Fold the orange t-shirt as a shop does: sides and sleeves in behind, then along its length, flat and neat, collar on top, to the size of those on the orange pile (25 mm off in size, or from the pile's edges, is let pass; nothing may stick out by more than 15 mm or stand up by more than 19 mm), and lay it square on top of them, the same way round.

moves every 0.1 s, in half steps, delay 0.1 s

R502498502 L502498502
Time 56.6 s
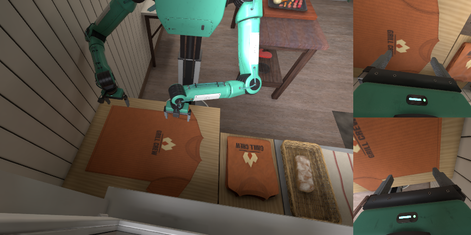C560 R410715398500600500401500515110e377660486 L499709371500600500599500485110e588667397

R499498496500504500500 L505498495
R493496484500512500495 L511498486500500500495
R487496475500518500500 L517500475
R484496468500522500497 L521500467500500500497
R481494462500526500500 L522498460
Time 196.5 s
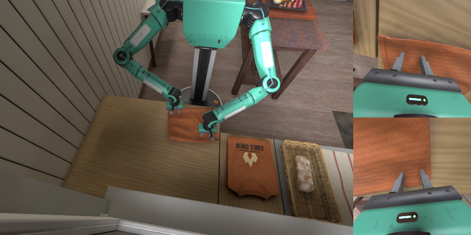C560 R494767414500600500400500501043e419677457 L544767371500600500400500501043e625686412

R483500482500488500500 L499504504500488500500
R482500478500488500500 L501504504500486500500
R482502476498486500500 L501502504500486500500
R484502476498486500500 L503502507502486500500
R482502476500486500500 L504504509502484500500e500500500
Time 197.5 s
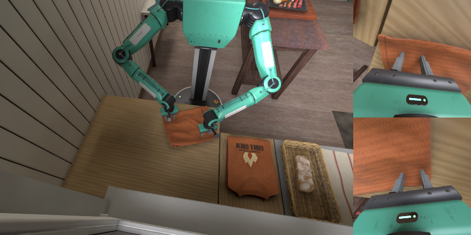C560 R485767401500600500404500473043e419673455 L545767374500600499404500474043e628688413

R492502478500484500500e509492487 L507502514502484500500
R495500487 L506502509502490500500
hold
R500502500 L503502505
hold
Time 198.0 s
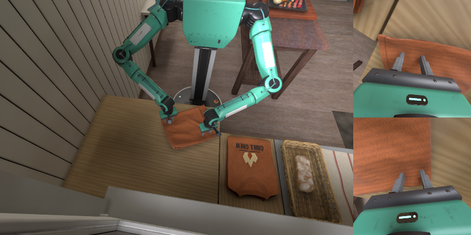C560 R483767398500600500406500467043e420672453 L546767375499600500406499466043e629688414

hold
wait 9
R498502491500492500500 L504504509500492498500
R495502483500484500500 L507504516500486498500
R494502478500482500500 L507502518500484500500
R495502476498482500500 L507502518500482500500
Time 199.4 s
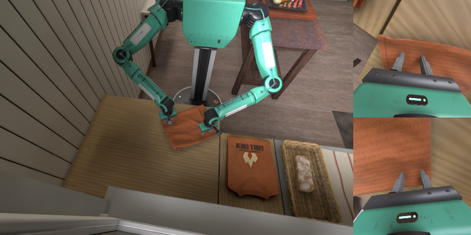C560 R483767396500600500408500461043e421671453 L546767377500600500408500461043e630689414

R497502475498482500500 L506504520502480500500
R496502477500482500500 L506504522502480500500
R496502477500482500500 L506502522500482498500
R497502475500482500500 L504504521500482498500
R499502475500480500500 L504504523502482500500
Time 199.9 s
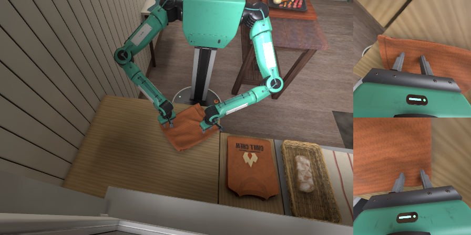C560 R481767390500600500415500447043e423671450 L547766381500600499416499446043e633691416

R500502478498480500500 L503502525502480500500
R500502478498482500500 L503502525500480500500
R500502478500482500500 L501504525500482500500
R503502476500480500500 L499504524502480498500
R504502478498480500500e520498484 L499502526502480498500
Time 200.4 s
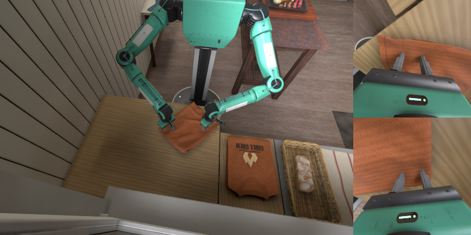C560 R481767384500600500426500433043e427671447 L548767387500600499426499433043e635693418

R504502478498480500500 L498504528502480500500
R504502478500478500500 L498504528500480500500
R508502481500478500500 L498502532500478500500
R508502481500478500500 L495504534502478500500
R510502482500478500500 L496504532502478500500
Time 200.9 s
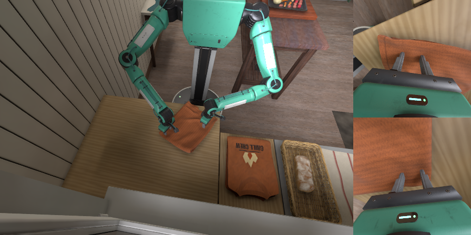C560 R482767377500600500442500419043e432671443 L547767394500600499442499419043e636697421

R509502484500480500500 L494502531502480498500
R511502486498480500500 L494504531500480498500
R513502488498480498500 L492504531500480500500
R512502490500482498500 L494502529502482500500
R512502490500484500500 L495504527502484500500
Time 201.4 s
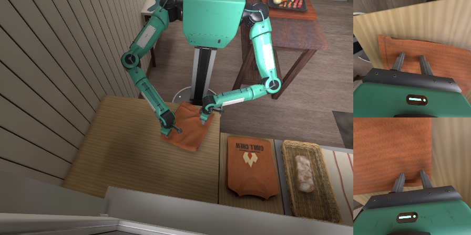C560 R484767373500600500456500410043e435671441 L545767400500600499457499410043e636699423

R512502492500486500500 L495504525500486500500
R511502496500486500500 L495502524500486500500
R511502498500488500500 L495504524502488500500
R510502500500488500500 L495504524502490500500
R510502502500488498500 L495502524502490498500
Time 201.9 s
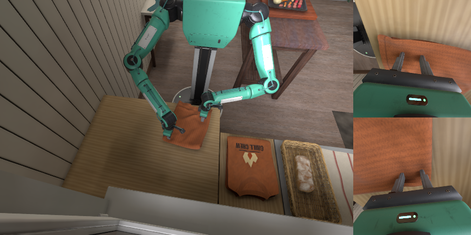C560 R487767371499600500469500405043e438671439 L543767407500600499470499405043e635703425

R511502504500490498500 L495502524500490498500e494506501
R511502504500490500500e509498494 L495504524500490500500e495506503
R513502507500490500500 L495504524502490500500
R513502509500492500500 L497502526502492500500
R511502508500492498500 L497502526502492500500
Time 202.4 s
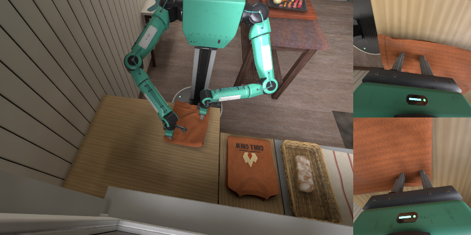C560 R489767371500600500478500402043e439671438 L542767412500600500478500402043e634704427

R510502510500492498500 L497504524500492500500
R510502512500494500500 L497504524500494500500
R509502516500494500500 L499504524502496500500
R507502516 L502504523502496500500
R504502511 L501502515
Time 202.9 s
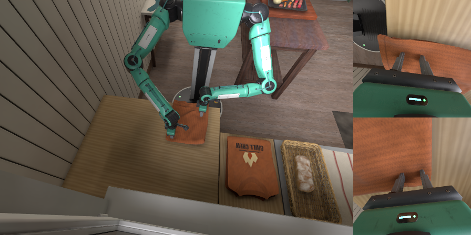C560 R491767373500600499484499401043e438671439 L541767417500600499484499401043e634706428

hold
L501504506
hold
hold
R503490505 L501496504
R503478505 L501488504
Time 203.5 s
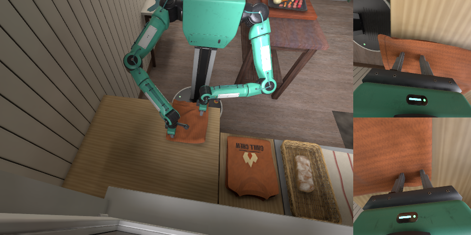C560 R491766374500600500484500401043e437670439 L541766418500600500485500401043e635706429

R502470502 L501482504
R500468502 L502478502
R501468506498500500500 L502476502
R502470511496500501500 L500476502
R501470516494498501500e485478501 L502476502494500501500
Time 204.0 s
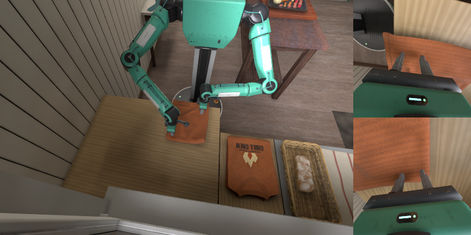C560 R491759375500600499484499401043e435667440 L541762419500600500485500401043e635705428

R500472522494500501500e480478506 L503476505490500500500
R502472533492500500500 L506474509487500502500
R503470545491500502503 L509472514485500503503
R504472554491500502500 L512474521483500503500
R503476558491500502500 L515474525484500501500
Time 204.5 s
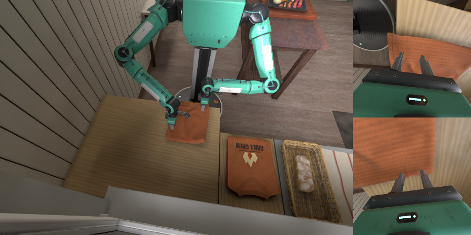C560 R492751385498600490485490402046e425661444 L543754421498599487485487402046e638704427

R502480562491500502500 L515478527484500501500
R504484562490500500500 L515482527483500503500
R502490560487500502500 L513490527481500502500
R502496560485500503500e477500522 L511494525481500502500
R503498558483500503500e477500522 L512498523481500502500
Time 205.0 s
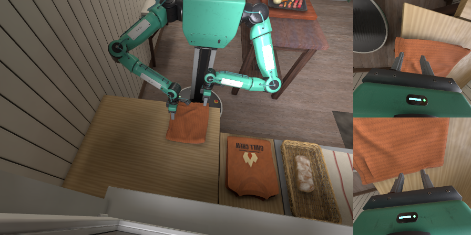C560 R492748399497598481485480403046e418660450 L547750427496596472485472405046e641704429

R503498558483500503500 L512500523481500502500
R502500562483500503500 L511504525481500502500
R502502564481500502500 L511504525479500502500
R501502566481500502500 L511504525479500504500
R503502566481500502500 L511506525481502504500
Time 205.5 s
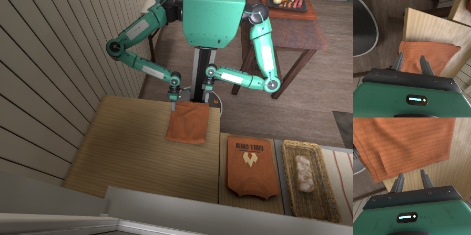C560 R493748416495593464485464408046e413663458 L549751433493589455487455412046e643707433

R502502562481500504500 L509506524481502502500e500508508
R502504560481500504500 L508506522481500502503e496510507
R503504558483500503500 L508508520481500502500e496512511
R503506556483500503500 L508510520481500502500e495512513
R506506552483500503500 L504508519481500502500
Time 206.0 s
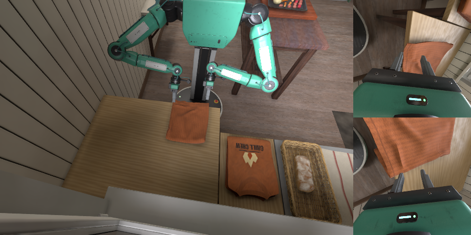C560 R493749432492585449487448416046e410671465 L552753439491579440488439422049e643710436

R507506548481500502500 L503510517481500502500
R505508544481500504500e510536510 L503512515481500502500
R506510540479500504503 L504512513483500503500
R507514534479500504500 L504516513485500503500
R506520532479500504500e513552529 L504520513485500503500
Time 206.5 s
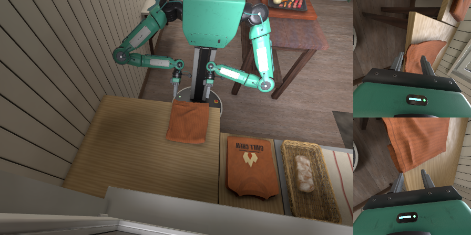C560 R495751444490574434488433427049e412682469 L552756443489568427490427433049e642714440

R504526529479500502500e507556544 L504518511485500501500
R504530529479500502500e506556550 L502518511485500501500
R505530525481500502500e508552551 L500520510487500502500
R504528521483500503500e509544549 L502520509487500502500e502514523
R504528521483500503500e511536539 L503518507489500502500e507514528
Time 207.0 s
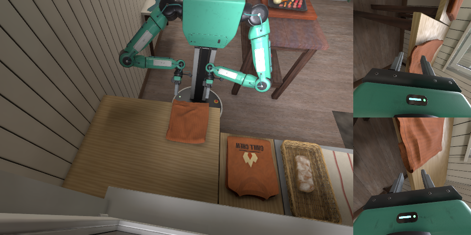C560 R496759451488561421490421440049e415696480 L553762445488557419491418443049e640717443

R504526519485500503500e512532533 L503516507489500502500e507514526
R503524517487500502500e510528533 L501514506489502502500e507514524
R502520513489500502500e507522528 L501512506492502500500e508512522
R502510509e505512517 L501506504496500501500
Re503504505
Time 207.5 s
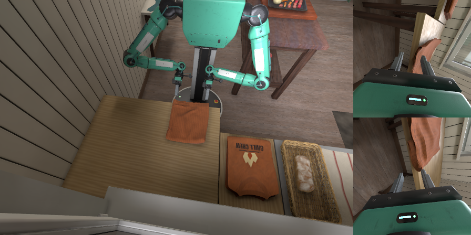C560 R496766455487551415492414450049e418705490 L553766447487550414492413451049e642721450

hold
hold
R502500502498500500500 L502498500
hold
R502498502500500500500 L502500500
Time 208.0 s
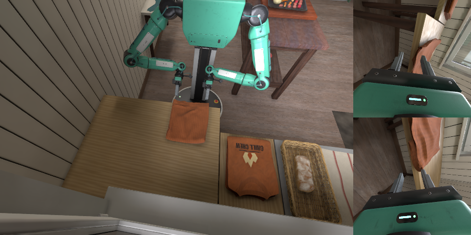C560 R496766455487550414492413451049e418706490 L553766446487550414492413451049e642722451

L502500500
hold
hold
R499500496500500500503 L503498496500500500503
R496500491500500500507 L504498491500500500507
R495498487 L505498485
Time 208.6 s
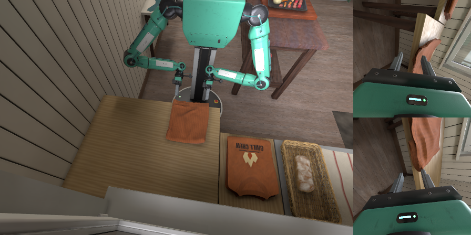C560 R496766454487550415492414450056e418705490 L553766446487550414492413451056e642721450

R493498484 L505500483
R493498482 L504500480
R496498481 L500498480
R498498479 L498498479
R498500479 L498498479500500500503
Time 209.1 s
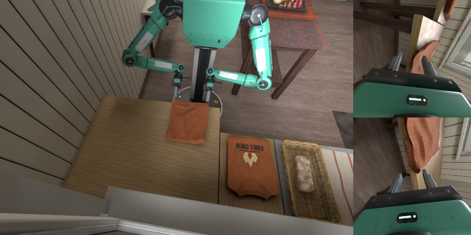C560 R494766449487550415492414450056e417703489 L554766440487550414492413451056e644719448

R498500479 L498498479
R498498481e499492485 L498498481
R499498485 L499500485
R500498490 L500500490
L501498494
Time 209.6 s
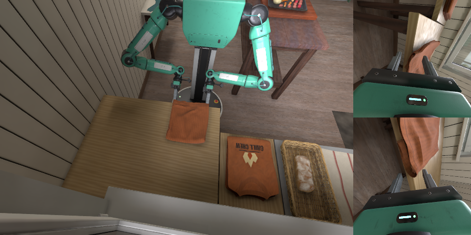C560 R494766444487550415492414450056e416701486 L553766435487550414492413451059e644718446

R500498500 L500498498
hold
R502498500500500500488 L500500502500500500485
R502500502
hold
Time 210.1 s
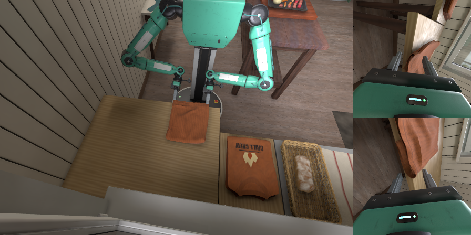C560 R494766443487550415492414450045e416701486 L553766434487550415492413450044e644718446

hold
R500498500500500500486 L502498502500500500486
L502500502
R502500502
R502500502500500500490 L502500500500500500486
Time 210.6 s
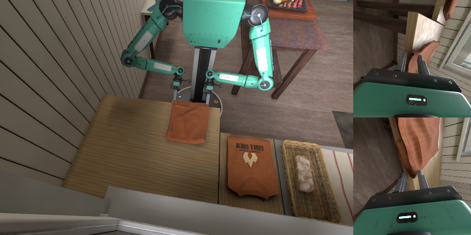C560 R493766443487550415492414450030e416701486 L553766434487550415492414450030e644718446

R502500502500500500490
R502498500500500500493
hold
hold
R500500502498500500503
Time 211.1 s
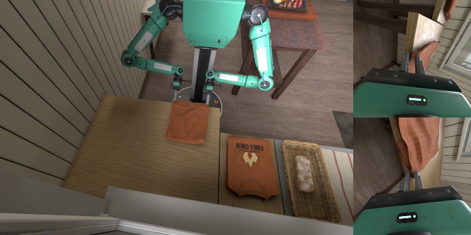C560 R494766443487551415492414450013e416701486 L553766434487550415492414450016e644718446

R500500502498500500493 L500500502498500500492
R500500502500500502493 L500500502498500500492e495498495
R502498502500500502495 L502500502500500500495
R502498502500500500500
hold
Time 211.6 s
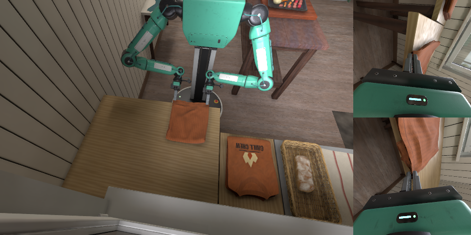C560 R494766443487550414492413451004e417702486 L553767434487550414492413451003e644717446

hold
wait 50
R504500501
hold
hold
hold
